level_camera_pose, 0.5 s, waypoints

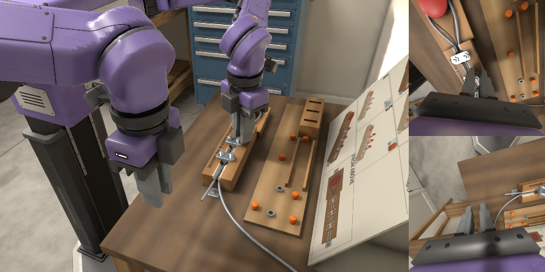R -85 329 307, 0 100 0, 43 0 90, 18. L 65 411 546, 0 100 0, 57 0 -82, 14. Base. Camera 472, -3 60 80, 100 5 0
R479582327500600500543500590018 L516603387500600500557500418014 B500500500

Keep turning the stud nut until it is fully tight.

L516603384500600500444500417000 B500500499
